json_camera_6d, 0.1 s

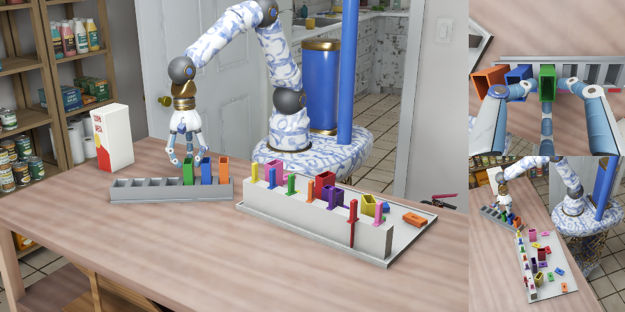R -127 14 1395, 5 96 29, -85 -11 51, 38, tips 0 -27 147, 24 14 147, -23 13 147. Base. Camera 1611, -4 -92 -38
{"arm": {"position": [-0.127, 0.014, 1.395], "rotation": [-0.517, 0.271, -0.812, -0.855, -0.113, 0.506], "gripper": 0.038, "thumb": [0.000, -0.027, 0.147], "index": [0.024, 0.014, 0.147], "middle": [-0.023, 0.013, 0.147]}, "base": [0.000, 0.000, 0.000]}

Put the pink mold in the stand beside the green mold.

{"arm": {"position": [-0.125, -0.005, 1.386], "rotation": [-0.509, 0.273, -0.816, -0.859, -0.110, 0.499], "gripper": 0.038, "thumb": [0.000, -0.027, 0.147], "index": [0.024, 0.014, 0.147], "middle": [-0.022, 0.013, 0.147]}, "base": [0.000, 0.000, 0.000]}
